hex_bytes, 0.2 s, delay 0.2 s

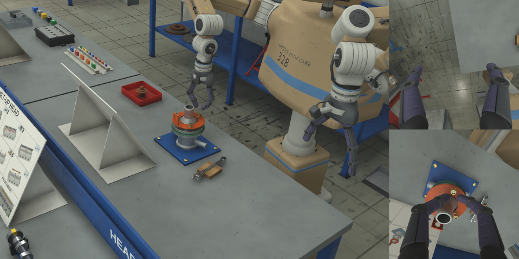R 71 798 1433, 0 100 1, 87 0 -48, 13, tips 0 -17 146, 0 13 146. L 350 579 851, 0 100 0, -50 0 87, 126, tips 0 75 146, 0 -74 147. Base. Camera 961, 3 53 85, 100 -6 0

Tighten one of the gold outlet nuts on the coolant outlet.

8037FE833800800800D99800800800800800800800800800800800800000800800800800800800800800800
